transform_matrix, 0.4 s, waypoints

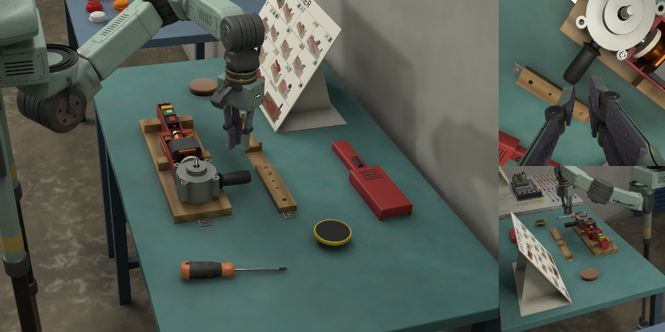R 590 -190 136, 0 0 -100, -58 81 0, 16. Base. Camera 178 -1494 974, 26 79 -55, 95 -30 3
matrix: -0.815 -0.580 0.001 0.590 -0.580 0.815 0.000 -0.190 -0.001 -0.001 -1.000 0.136; gripper: 0.016
base: 0.000 0.000 0.000

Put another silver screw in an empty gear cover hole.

matrix: -0.254 -0.967 0.003 0.646 -0.967 0.254 0.003 -0.173 -0.004 -0.002 -1.000 0.108
